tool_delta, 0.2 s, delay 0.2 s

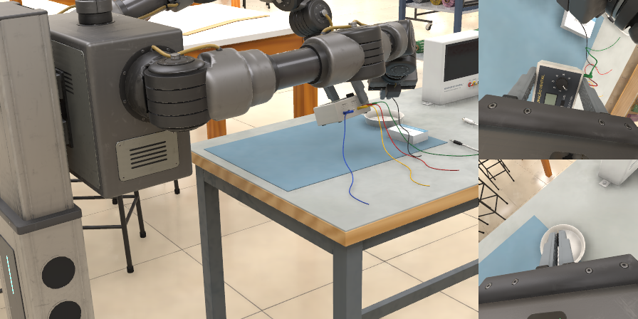R 345 483 1744, 1 64 77, 100 0 -2, 5. L 232 451 1590, 41 91 -8, 62 -34 -70, 70. Base. Camera 561, -2 34 94, 100 5 0

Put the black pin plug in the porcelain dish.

R474499527500500500496 L500500499500500500490 B500500500
